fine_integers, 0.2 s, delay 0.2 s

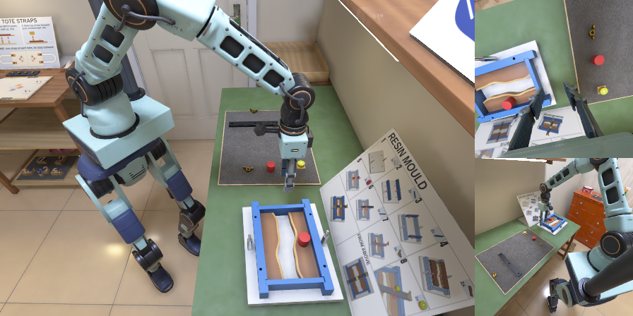R 527 226 131, 2 0 -100, -66 75 -1, 50. Base. Camera 765 -233 709, -49 52 -70, 76 65 -4
52670,22633,13075,-11036,29251,-102,5032,0,0,0

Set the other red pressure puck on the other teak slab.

45190,28571,12958,-10879,29425,-13,5032,1,3,0
